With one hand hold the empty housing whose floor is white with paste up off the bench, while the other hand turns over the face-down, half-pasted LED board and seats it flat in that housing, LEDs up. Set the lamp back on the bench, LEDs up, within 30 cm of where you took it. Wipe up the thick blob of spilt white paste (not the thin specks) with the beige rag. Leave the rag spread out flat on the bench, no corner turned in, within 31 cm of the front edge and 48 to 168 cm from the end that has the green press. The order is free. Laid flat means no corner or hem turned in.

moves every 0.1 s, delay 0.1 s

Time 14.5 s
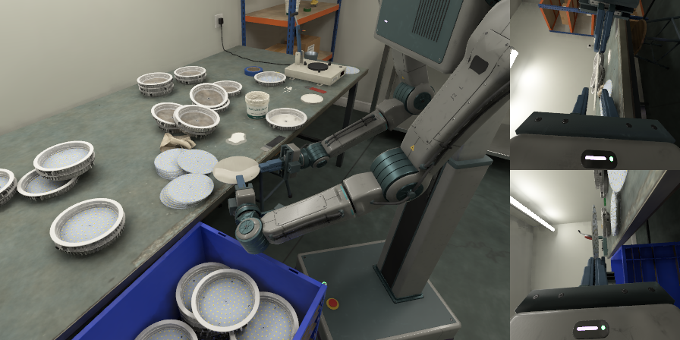C536 R501645450410494456494600497001e627602490 L486644433481500598501600500013e577603386

hold
hold
hold
hold
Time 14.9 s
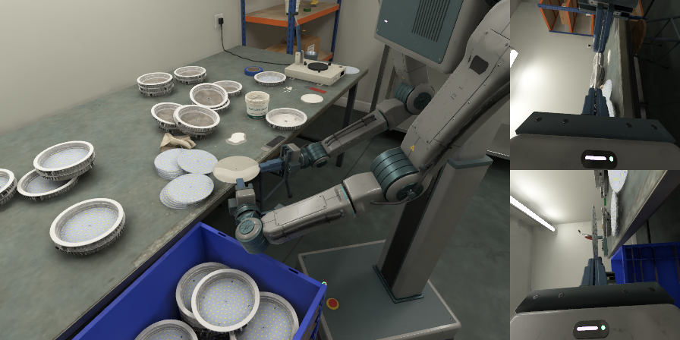C536 R501644450410494456494600497001e627602490 L486644433481500598501600500002e577603386

R501499500500500500517
hold
hold
hold
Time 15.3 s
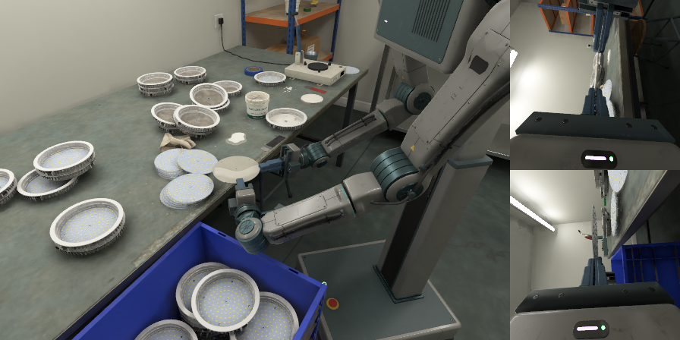C536 R501645450410494456494600497017e627602490 L486644433481500598501600500002e577603386

hold
hold
hold
hold
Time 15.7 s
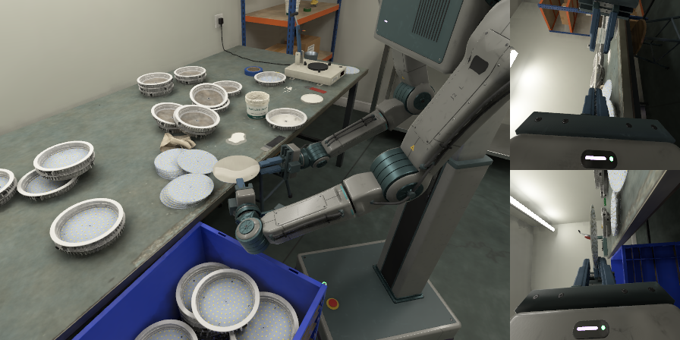C536 R501645450410494456494600497018e627602490 L486644433481500598501600500002e577603386

R503499501
R507499503
R514500510500502500500
R523501521500504500500
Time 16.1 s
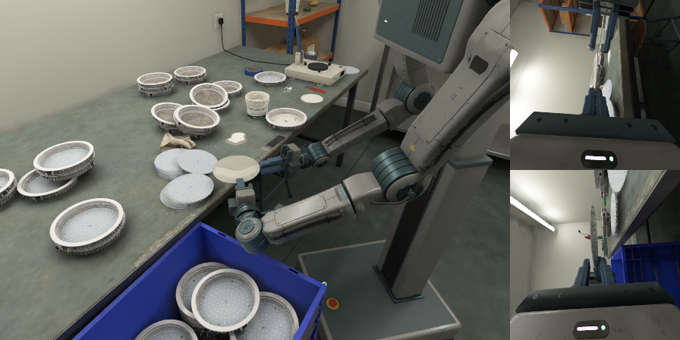C536 R502645450410494456494600497018e627601490 L486644433481500598501600500002e577603386

R530503534500509500500
R534504548500513500500
R535505558499518499500
R535505564499520499500
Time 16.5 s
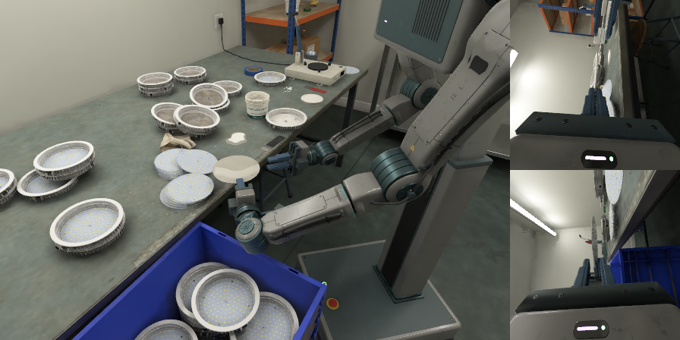C536 R509646459407494463495600498018e634598494 L486644433481500598501600500002e577603386

R535505567500522499500 L501497499499500500500
R536505568500523499500 L502494496497499499500
R537505569500523499500 L503488491493497498500
R537506569500523499500 L505481484489495497500
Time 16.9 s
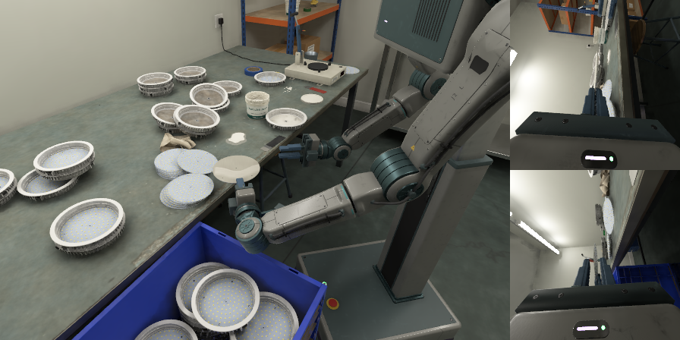C536 R520647480401495484495600498018e643593502 L486644433481501598502600499002e578603386

R538506569500523499500 L506475478485494496500
R538506569500523498500 L507470474482493495500
R538506569500524498500 L507468472481492494500
R538506569500524498500 L508467470480491494500
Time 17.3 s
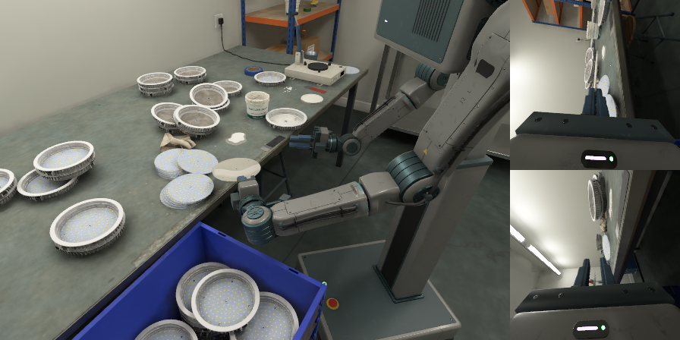C536 R531650502400497508497600499018e649588509 L488637427475517595506599484002e588606387

R539506569500524499500 L508466470480491494500
R539506568500523499500 L508466469480491494500
R539506567500522499500 L508467470481492494500
R538505564500522499500 L507468471481492495500
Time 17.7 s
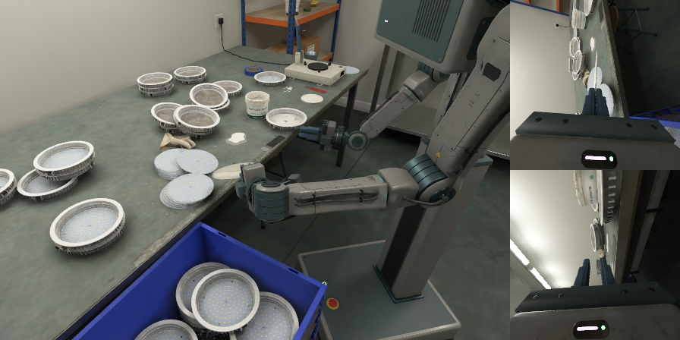C536 R543652524405499532498600500018e653584516 L490627418469540586516592464002e596608387

R533504556500519499500 L506473475484494496500
R526503544500516499500 L505479481488495497500
R517502529 L504486488492497497500
R509500515500506500500 L502492493
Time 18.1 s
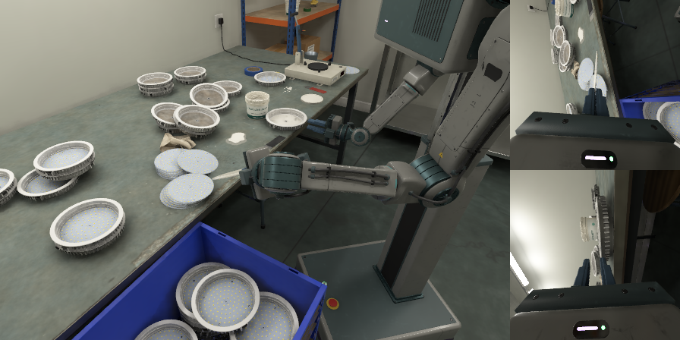C536 R553653543414500551500600500018e654581523 L492618410465557574524582449002e597608387

hold
R502499501
hold
hold
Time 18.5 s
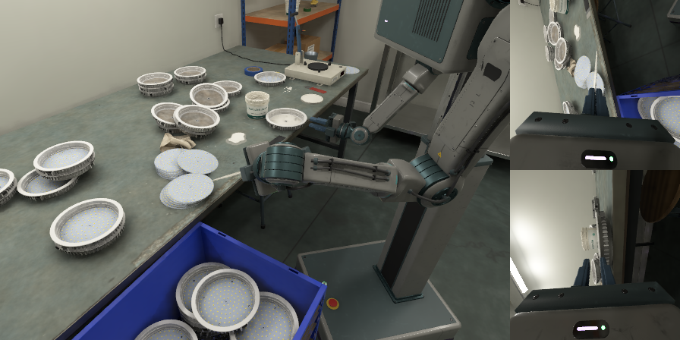C536 R555654547417500555500600500018e654580524 L493617408465560572527580446002e597608387

hold
hold
R500499499 L501499500
R500499498
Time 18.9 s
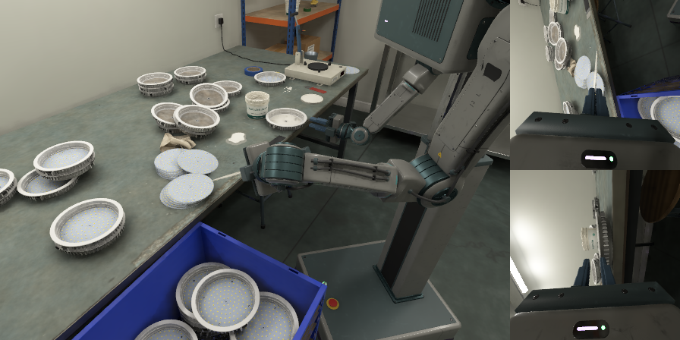C536 R555654546417500556500600500018e654580524 L493617408465560572527580446002e597608387

hold
hold
hold
R499502501
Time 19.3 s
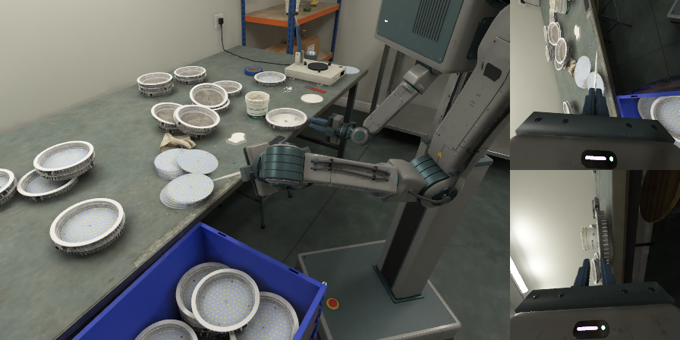C536 R555654546417500556500600500018e654581523 L493617408465560572527580446002e597608387

R497505503
R493508506
R490508507
R488506508
